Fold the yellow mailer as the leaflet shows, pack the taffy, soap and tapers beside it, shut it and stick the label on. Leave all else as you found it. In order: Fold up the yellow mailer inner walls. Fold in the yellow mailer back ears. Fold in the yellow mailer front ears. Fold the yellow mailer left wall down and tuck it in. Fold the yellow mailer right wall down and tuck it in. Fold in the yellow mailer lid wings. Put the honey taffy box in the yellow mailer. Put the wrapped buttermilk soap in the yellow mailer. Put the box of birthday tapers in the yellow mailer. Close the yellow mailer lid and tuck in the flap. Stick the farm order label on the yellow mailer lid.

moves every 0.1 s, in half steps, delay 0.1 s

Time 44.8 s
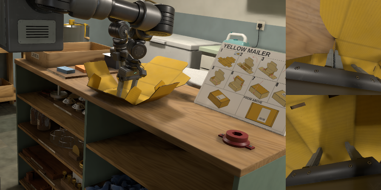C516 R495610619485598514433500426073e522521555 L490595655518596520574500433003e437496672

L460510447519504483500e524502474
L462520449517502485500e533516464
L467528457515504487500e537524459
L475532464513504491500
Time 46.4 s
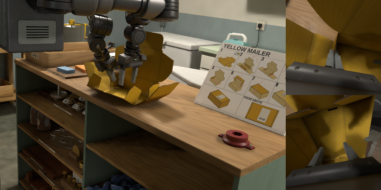C516 R496593613493599511433503426063e525509553 L480601643536585539573500432002e447501660

R527446406491500487500e521412453
R531462400493500489500e522426443
R533492404493498491500e524464444
R530524418494498494500
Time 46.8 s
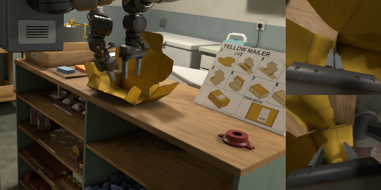C516 R501583595501600506433505426063e529491545 L480601643536585539573500432002e447501660

R524550446
R520556473
R520536503
R522508522
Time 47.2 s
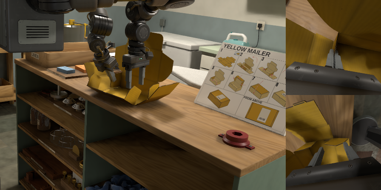C516 R505591586503600504434505425063e533495537 L480601643536585539574500432002e447501660

R530494534
R531496536
R533502537
R533508537
